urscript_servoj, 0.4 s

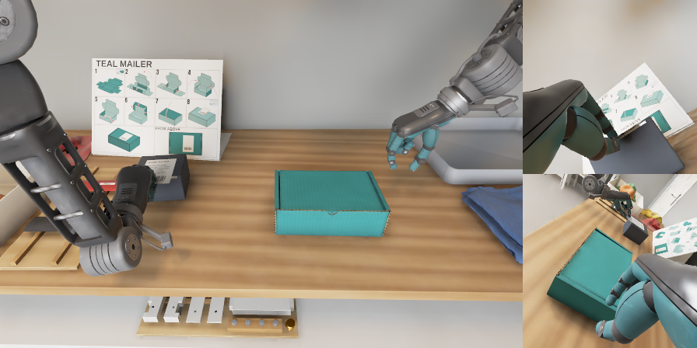R joints -40 65 -76 116 -87 -34 85, -112 -176 129, 1 3 -100, 49 87 3, 14, tips 15 27 125, 16 67 125, 6 44 74, -10 40 66. L joints -21 44 -69 57 54 95 -12, 130 329 80, 80 -28 -53, -50 18 -85, 0, tips 15 -39 124, 16 -53 126, 7 -43 69, -10 -40 60. Torso joints 591. Base. Camera -486 324 471, 76 -33 -55, -41 -91 -1
servoj([-0.7059, 1.1301, -1.3198, 2.0164, -1.5159, -0.6019, 1.4755]) # right
rq_move(218) # right
set_thumb([0.015, 0.027, 0.125]) # right
set_index([0.016, 0.067, 0.125]) # right
set_middle([0.006, 0.044, 0.074]) # right
set_ring([-0.010, 0.040, 0.066]) # right
servoj([-0.3742, 0.7665, -1.2069, 0.9945, 0.9459, 1.6572, -0.2008]) # left
rq_move(255) # left
set_thumb([0.015, -0.039, 0.124]) # left
set_index([0.016, -0.053, 0.126]) # left
set_middle([0.007, -0.043, 0.069]) # left
set_ring([-0.010, -0.040, 0.060]) # left
set_torso([0.591])
set_base([0.000, 0.000, 0.0000])

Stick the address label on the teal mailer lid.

set_index([0.015, 0.067, 0.125]) # right
servoj([-0.4084, 0.8610, -1.1920, 1.1662, 0.9582, 1.6123, -0.2644]) # left
set_thumb([0.015, -0.046, 0.122]) # left
set_index([0.018, -0.044, 0.123]) # left
set_middle([0.007, -0.045, 0.065]) # left
set_ring([-0.010, -0.041, 0.058]) # left
set_base([0.000, 0.000, -0.0004])
